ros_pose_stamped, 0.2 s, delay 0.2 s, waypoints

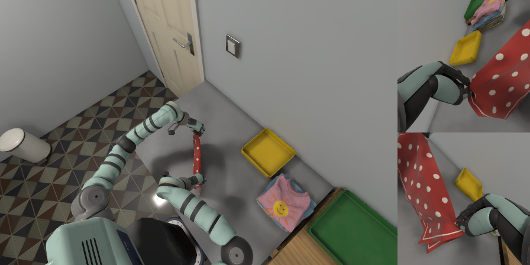R 443 86 149, 3 -1 -100, 99 -17 3, 0, tips 13 39 102, 17 47 105, 3 45 104. L 598 281 148, 4 -4 -100, -74 67 -5, 0, tips 14 -37 102, 22 -47 105, 4 -43 104. Base. Camera 394 -127 983, 22 43 -88, 78 -61 -11
right_pose: {position: {x: 0.4432, y: 0.0856, z: 0.1493}, orientation: {x: 0.765, y: 0.644, z: 0.009, w: 0.013}}
right_gripper: {position: 0.0000}
right_thumb: {thumb_x: 0.0134, thumb_y: 0.0386, thumb_z: 0.1020}
right_index: {index_x: 0.0172, index_y: 0.0475, index_z: 0.1055}
right_middle: {middle_x: 0.0034, middle_y: 0.0452, middle_z: 0.1041}
left_pose: {position: {x: 0.5980, y: 0.2808, z: 0.1481}, orientation: {x: -0.403, y: 0.915, z: -0.024, w: 0.010}}
left_gripper: {position: 0.0000}
left_thumb: {thumb_x: 0.0144, thumb_y: -0.0372, thumb_z: 0.1020}
left_index: {index_x: 0.0216, index_y: -0.0467, index_z: 0.1052}
left_middle: {middle_x: 0.0043, middle_y: -0.0428, middle_z: 0.1035}
base: {forward: 0.0000, left: 0.0000, turn_left: 0.000}

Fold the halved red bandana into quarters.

right_pose: {position: {x: 0.4630, y: 0.0632, z: 0.1305}, orientation: {x: 0.778, y: 0.629, z: 0.005, w: 0.007}}
right_thumb: {thumb_x: 0.0162, thumb_y: 0.0581, thumb_z: 0.0917}
right_index: {index_x: 0.0165, index_y: 0.0283, index_z: 0.0962}
right_middle: {middle_x: 0.0039, middle_y: 0.0381, middle_z: 0.1003}
left_pose: {position: {x: 0.6191, y: 0.2577, z: 0.1301}, orientation: {x: -0.403, y: 0.915, z: -0.028, w: 0.011}}
left_thumb: {thumb_x: 0.0159, thumb_y: -0.0567, thumb_z: 0.0913}
left_index: {index_x: 0.0164, index_y: -0.0308, index_z: 0.0967}
left_middle: {middle_x: 0.0037, middle_y: -0.0384, middle_z: 0.1010}
